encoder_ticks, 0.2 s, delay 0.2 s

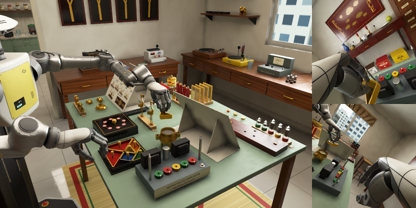R joints 24 98 -41 131 25 -19 67, 577 -354 308, 38 19 -91, 82 38 42, 27, tips 15 29 134, 25 72 136, 6 72 135, -11 73 131. L joints 69 50 -68 95 55 -33 33, 784 76 274, 26 -22 -94, -72 60 -34, 7, tips 17 -40 135, 25 -62 135, 6 -64 136, -11 -58 131. Torso joints 794. Base. Camera 831 -987 784, -7 91 -41, 100 7 -2
2316,3162,1582,3536,2332,1829,2813,27,15,29,134,25,72,136,6,72,135,-11,73,131,2829,2622,1272,3133,2672,1672,2429,7,17,-40,135,25,-62,135,6,-64,136,-11,-58,131,794,0,0,2048

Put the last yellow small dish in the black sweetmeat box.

2323,3157,1574,3530,2339,1829,2805,27,15,29,134,25,72,136,6,72,135,-11,73,131,2833,2617,1267,3121,2684,1673,2420,0,15,-48,132,24,-59,134,6,-61,134,-11,-58,131,794,-3,96,1948
